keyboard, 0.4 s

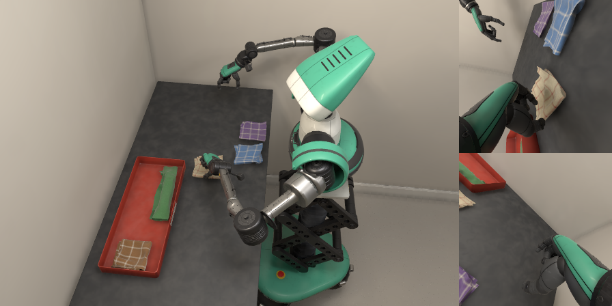R -8 1209 1543, 0 100 -1, -100 0 -5, 47, tips 15 4 124, 15 89 125, 6 43 74, -10 40 66, -21 39 59. L -104 1336 1120, -49 86 11, -12 7 -99, 19, tips 15 -23 124, 15 -71 125, 6 -44 74, -10 -40 66, -22 -40 59. Base. Camera 2229, 0 74 68, 100 0 0

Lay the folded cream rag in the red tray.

L> d3 f9 e1
